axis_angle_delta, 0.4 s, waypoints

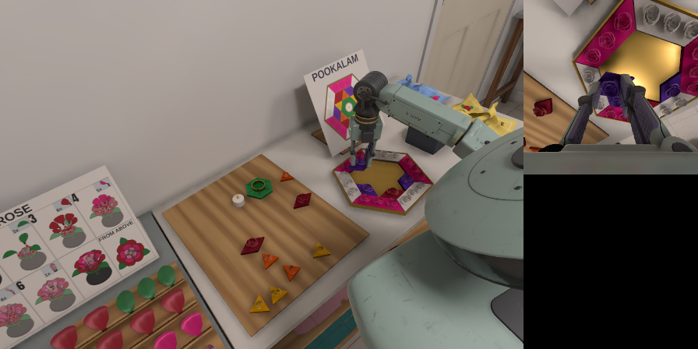R 645 -209 87, -1 1 -100, -47 -88 -1, 31. Base. Camera 66 314 761, 69 -23 -68, -41 -90 -12

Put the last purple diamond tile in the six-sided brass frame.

position: 2.8 -6.8 -1.0; rotation: -0.12 -0.07 -0.99 5.2; gripper: 0.0
